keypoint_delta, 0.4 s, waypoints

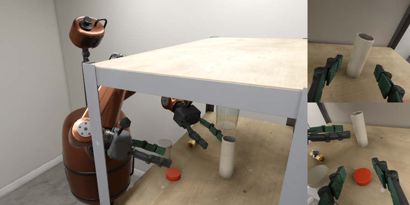R 18 423 648, 88 44 18, 21 -2 -98, 64. L 204 414 732, 50 30 -81, -85 -3 -53, 76. Camera 512, -1 34 94, 100 2 0

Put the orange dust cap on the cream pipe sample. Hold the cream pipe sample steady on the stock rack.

R501507498497500503498504503 L497497497508507503505503508
